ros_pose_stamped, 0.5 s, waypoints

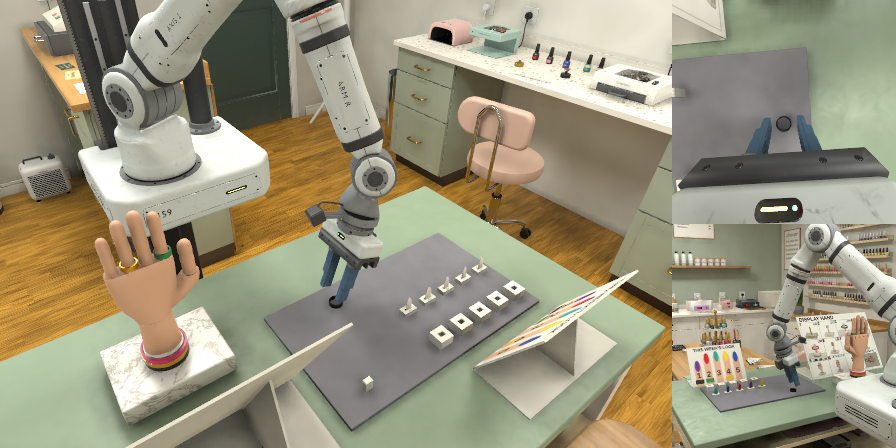R 488 142 909, 0 -34 -94, -100 1 0, 36. Base. Camera 975 -214 1478, -66 48 -58, 59 81 0
pose: {position: {x: 0.4882, y: 0.1418, z: 0.9095}, orientation: {x: 0.695, y: -0.698, z: 0.120, w: 0.122}}
gripper: {position: 0.0358}
base: {forward: 0.0000, left: 0.0000, turn_left: 0.000}

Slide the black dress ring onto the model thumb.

pose: {position: {x: 0.4896, y: 0.1409, z: 0.8832}, orientation: {x: 0.695, y: -0.698, z: 0.120, w: 0.122}}
